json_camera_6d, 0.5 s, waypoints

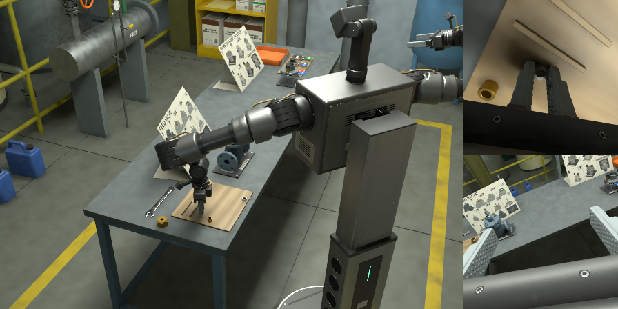R 753 -466 2012, -79 -5 61, 57 -42 71, 110. L -125 224 2010, 1 84 55, 2 -55 84, 16. Base. Camera 2118, 0 -83 -55
{"right": {"position": [0.753, -0.466, 2.012], "rotation": [-0.219, -0.907, -0.360, 0.572, -0.418, 0.706], "gripper": 0.110}, "left": {"position": [-0.125, 0.224, 2.010], "rotation": [-1.000, -0.006, 0.020, 0.020, -0.547, 0.837], "gripper": 0.016}, "base": [0.000, 0.000, 0.000]}

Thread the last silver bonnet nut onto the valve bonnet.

{"right": {"position": [0.753, -0.466, 2.012], "rotation": [-0.219, -0.907, -0.361, 0.572, -0.418, 0.705], "gripper": 0.110}, "left": {"position": [-0.107, 0.179, 1.996], "rotation": [-0.996, 0.052, -0.067, -0.085, -0.546, 0.833], "gripper": 0.000}, "base": [0.000, 0.000, 0.000]}
